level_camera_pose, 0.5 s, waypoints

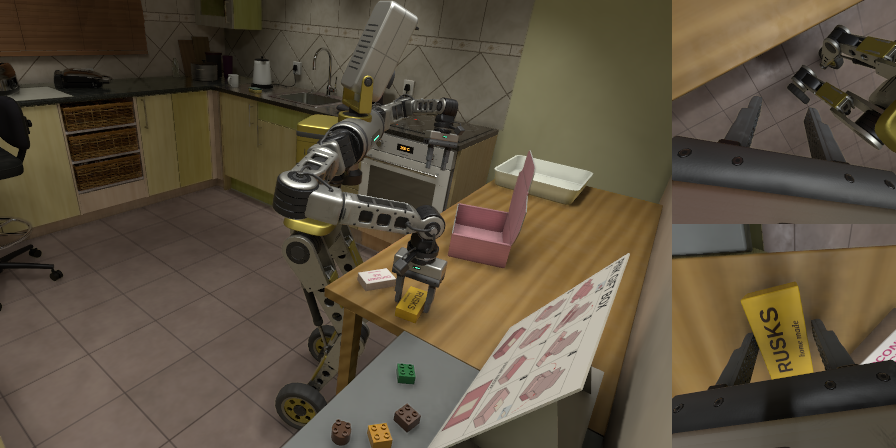R 224 590 814, -1 100 0, -88 -1 48, 61. L 396 460 1466, -8 97 -25, -97 -13 -21, 50. Base. Camera 611, 3 44 90, 100 -7 0
R556648454499600500412499548061 L599615616492597475403487479050 B500500500

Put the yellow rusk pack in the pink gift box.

R556648454500600500412500548052
